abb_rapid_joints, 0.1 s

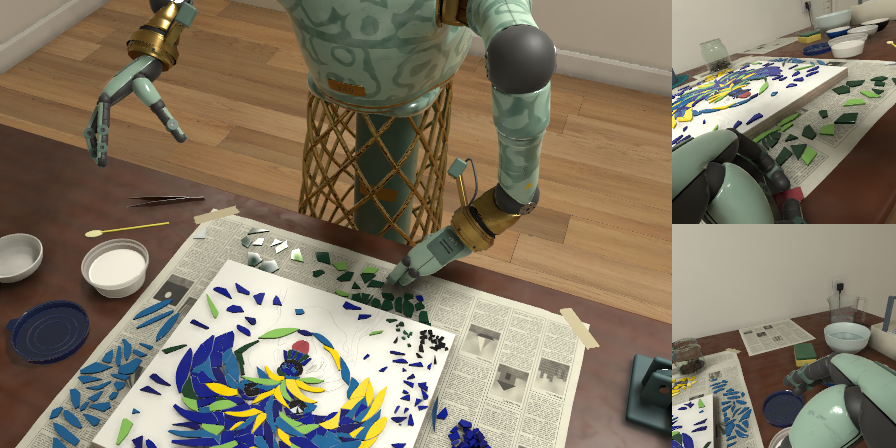R joints 154 37 14 144 22 48 12, 417 -156 203, 49 57 -67, 74 -67 -3, 81, tips 13 -10 103, 18 89 104, 3 90 105. L joints 107 18 -16 119 -69 61 32, 308 162 -1, -17 -48 -86, -94 33 0, 4, tips 15 -26 90, 16 -49 92, 6 -37 58. Torso joints 624. Camera 954 335 725, -67 -28 -69, -39 92 0
T_ROB_R: MoveAbsJ [154.4,36.8,13.8,144.1,21.5,48.2,12.1], vmax, fine, tool0;
T_ROB_R: g_MoveTo 80.6;
T_ROB_R: Set_thumb [12.6,-10.3,103.3];
T_ROB_R: Set_index [17.8,89.0,104.3];
T_ROB_R: Set_middle [3.4,89.6,105.3];
T_ROB_L: MoveAbsJ [106.7,17.6,-16.2,119.4,-68.8,60.8,32.5], vmax, fine, tool0;
T_ROB_L: g_MoveTo 4.3;
T_ROB_L: Set_thumb [14.6,-25.9,90.1];
T_ROB_L: Set_index [15.6,-48.8,91.5];
T_ROB_L: Set_middle [5.5,-36.9,57.9];
Set_torso [623.9];

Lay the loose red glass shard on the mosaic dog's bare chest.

T_ROB_L: MoveAbsJ [108.3,17.3,-16.7,120.6,-69.1,60.7,32.8], vmax, fine, tool0;
T_ROB_L: g_MoveTo 0.0;
T_ROB_L: Set_thumb [14.7,-29.8,88.5];
T_ROB_L: Set_index [16.2,-45.0,89.8];
T_ROB_L: Set_middle [5.5,-36.9,55.8];
